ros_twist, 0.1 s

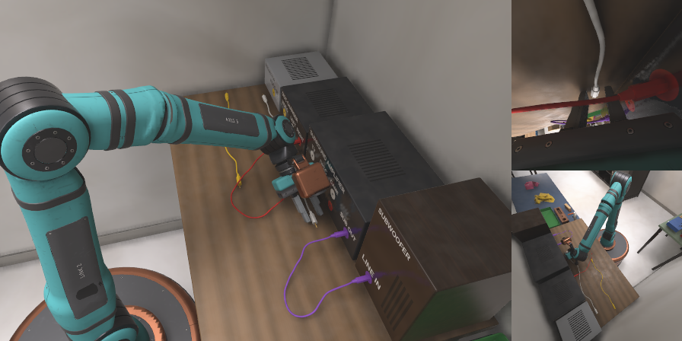R 587 221 798, 42 -60 -67, 88 45 15, 27. Camera 435 -369 1580, 1 69 -72, 100 -2 0

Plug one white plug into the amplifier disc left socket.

twist: {linear: {x: 0.000, y: 0.004, z: 0.000}, angular: {x: 0.00, y: 0.00, z: 0.00}}
gripper: {position: 0.000}
